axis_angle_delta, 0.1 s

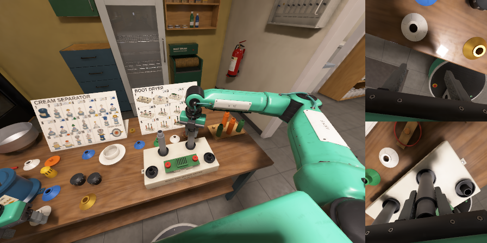R 519 -170 163, 1 1 -100, -50 -87 -1, 33. L 327 452 95, 0 0 -100, 17 -99 0, 74. Base. Head -15 42. Camera 134 -20 616, 72 -19 -67, -26 -97 0

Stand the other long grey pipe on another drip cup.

right position: 0.0 0.0 0.0; rotation: -0.74 -0.67 -0.08 0.1; gripper: 2.4
left position: 0.0 0.0 0.0
base: 0.0 0.0 0.0
